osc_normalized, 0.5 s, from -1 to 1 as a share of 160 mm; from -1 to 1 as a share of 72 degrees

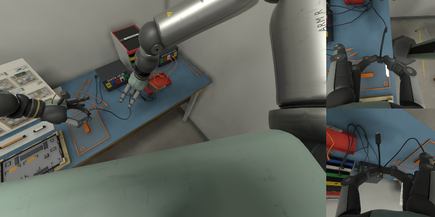R 497 53 192, 25 31 -92, -78 62 -1, 0, tips 0 -9 130, 23 89 139, 0 5 132, -23 89 139. L 390 270 199, 14 -51 -85, -96 -28 0, 8, tips 0 13 143, 23 -86 142, 0 -13 146, -23 -79 145. Base. Camera 118 -10 659, 47 -9 -88, -19 -98 0

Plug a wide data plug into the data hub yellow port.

[-0.024, 0.007, -0.535, 0.000, 0.000, 0.000, 1.00, 0.000, -0.031, 0.006, 0.000, 0.032, -0.027, 0.000, 0.044, 0.006, 0.000, 0.014, -0.009, -0.049, 0.067, 0.029, 0.000, 0.000, 0.000, 1.00, 0.000, 0.000, 0.000, 0.000, 0.000, 0.000, 0.000, 0.000, 0.000, 0.000, 0.000, 0.000, 0.000, 0.000, 0.000]
